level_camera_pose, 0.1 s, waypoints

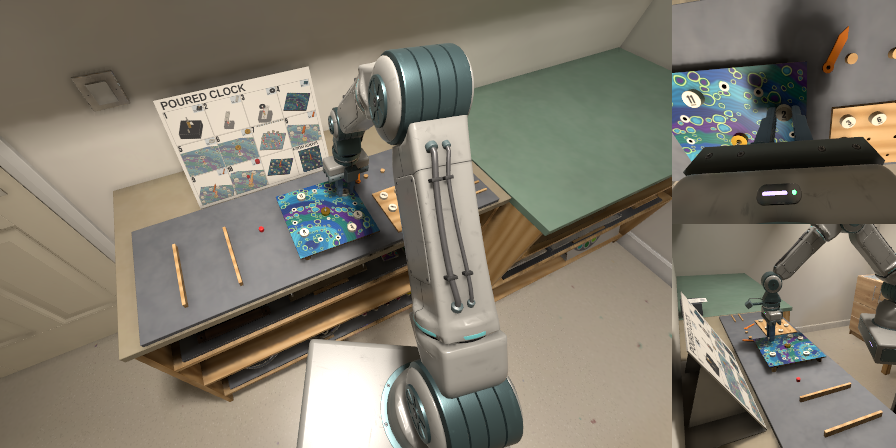R 25 637 591, 0 100 1, 92 0 39, 22. Base. Camera 697, 0 80 60, 100 0 0
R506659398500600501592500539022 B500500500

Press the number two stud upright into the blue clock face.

R506662398500600500592500539015
